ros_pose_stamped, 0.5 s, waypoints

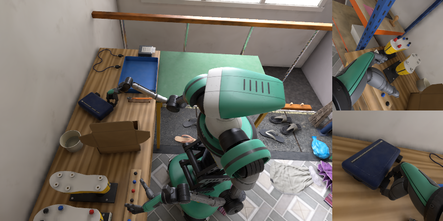R 529 -535 29, 24 23 -94, 70 -72 0, 18, tips 18 24 124, 15 69 125, 6 45 62, -10 43 56, -22 42 51. L 521 141 180, 54 -78 -33, -74 -62 27, 96, tips 15 12 123, 21 -106 124, 4 -106 125, -13 -107 122, -28 -104 102. Base. Camera 501 405 1094, -23 -57 -79, -94 33 3
right_pose: {position: {x: 0.5291, y: -0.5349, z: 0.0292}, orientation: {x: -0.913, y: -0.370, z: -0.158, w: 0.064}}
right_gripper: {position: 0.0181}
right_thumb: {thumb_x: 0.0181, thumb_y: 0.0239, thumb_z: 0.1242}
right_index: {index_x: 0.0154, index_y: 0.0687, index_z: 0.1252}
right_middle: {middle_x: 0.0061, middle_y: 0.0451, middle_z: 0.0625}
right_ring: {ring_x: -0.0100, ring_y: 0.0432, ring_z: 0.0559}
right_little: {little_x: -0.0218, little_y: 0.0418, little_z: 0.0507}
left_pose: {position: {x: 0.5205, y: 0.1406, z: 0.1799}, orientation: {x: 0.768, y: -0.270, z: 0.469, w: 0.342}}
left_gripper: {position: 0.0960}
left_thumb: {thumb_x: 0.0150, thumb_y: 0.0120, thumb_z: 0.1231}
left_index: {index_x: 0.0211, index_y: -0.1056, index_z: 0.1242}
left_middle: {middle_x: 0.0040, middle_y: -0.1062, middle_z: 0.1253}
left_ring: {ring_x: -0.0126, ring_y: -0.1069, ring_z: 0.1215}
left_little: {little_x: -0.0281, little_y: -0.1044, little_z: 0.1022}
base: {forward: 0.0000, left: 0.0000, turn_left: 0.000}

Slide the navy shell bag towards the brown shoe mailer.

right_pose: {position: {x: 0.5337, y: -0.5344, z: 0.0288}, orientation: {x: -0.857, y: -0.487, z: -0.146, w: 0.087}}
right_gripper: {position: 0.0032}
right_thumb: {thumb_x: 0.0081, thumb_y: 0.0487, thumb_z: 0.1152}
right_index: {index_x: 0.0191, index_y: 0.0432, index_z: 0.1164}
right_middle: {middle_x: 0.0061, middle_y: 0.0448, middle_z: 0.0627}
right_ring: {ring_x: -0.0103, ring_y: 0.0426, ring_z: 0.0561}
right_little: {little_x: -0.0214, little_y: 0.0418, little_z: 0.0507}
left_pose: {position: {x: 0.5206, y: 0.1407, z: 0.1800}, orientation: {x: 0.768, y: -0.270, z: 0.469, w: 0.342}}
